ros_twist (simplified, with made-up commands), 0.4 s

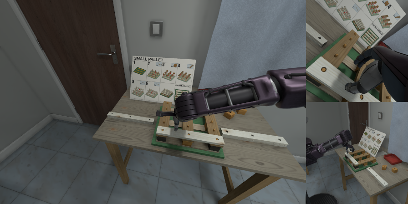R 477 -101 102, 0 1 -100, 98 -20 0, 46, tips 12 10 104, 20 68 105, 6 69 105, -8 34 56, -18 33 50. Base. Camera 137 -1 485, 79 0 -62, 0 -100 0

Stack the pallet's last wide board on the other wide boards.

twist: {linear: {x: -0.066, y: -0.109, z: -0.032}, angular: {x: 0.00, y: 0.00, z: 0.00}}
gripper: {position: 0.046}
thumb: {thumb_x: 0.000, thumb_y: 0.000, thumb_z: 0.000}
index: {index_x: 0.000, index_y: 0.000, index_z: 0.000}
middle: {middle_x: 0.000, middle_y: 0.000, middle_z: 0.000}
ring: {ring_x: 0.000, ring_y: 0.000, ring_z: 0.000}
little: {little_x: 0.000, little_y: 0.000, little_z: 0.000}
cmd_vel: {linear: {x: 0.000, y: 0.000}, angular: {z: 0.000}}
